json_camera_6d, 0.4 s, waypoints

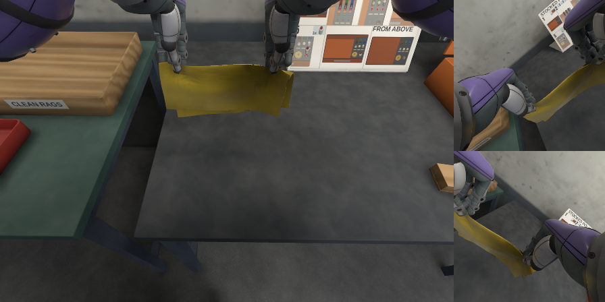R 79 -155 363, 0 57 82, -8 -82 57, 0, tips 15 33 123, 20 46 124, 4 44 124, -13 46 122. L -84 -155 363, 0 58 82, -9 81 -57, 0, tips 15 -36 124, 21 -49 125, 4 -48 124, -12 -46 122. Base. Head 0 54. Camera 440, 0 -59 -81
{"right": {"position": [0.079, -0.155, 0.363], "rotation": [-0.996, 0.068, -0.049, -0.084, -0.817, 0.570], "gripper": 0.000, "thumb": [0.015, 0.033, 0.123], "index": [0.020, 0.046, 0.124], "middle": [0.004, 0.044, 0.124], "ring": [-0.013, 0.046, 0.122]}, "left": {"position": [-0.084, -0.155, 0.363], "rotation": [0.996, 0.078, -0.051, -0.093, 0.813, -0.574], "gripper": 0.000, "thumb": [0.015, -0.036, 0.124], "index": [0.021, -0.049, 0.125], "middle": [0.004, -0.048, 0.124], "ring": [-0.012, -0.046, 0.122]}, "base": [0.000, 0.000, 0.000], "head": [0.000, 0.943]}

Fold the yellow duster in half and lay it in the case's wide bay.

{"right": {"position": [0.079, -0.157, 0.364], "rotation": [-0.996, 0.068, -0.049, -0.084, -0.819, 0.568], "gripper": 0.000, "thumb": [0.016, 0.046, 0.119], "index": [0.020, 0.037, 0.120], "middle": [0.005, 0.042, 0.123], "ring": [-0.013, 0.046, 0.122]}, "left": {"position": [-0.084, -0.157, 0.362], "rotation": [0.996, 0.077, -0.050, -0.092, 0.815, -0.572], "gripper": 0.000, "thumb": [0.017, -0.054, 0.118], "index": [0.020, -0.036, 0.120], "middle": [0.004, -0.045, 0.122], "ring": [-0.012, -0.047, 0.122]}, "base": [0.000, 0.000, 0.000], "head": [-0.001, 0.942]}
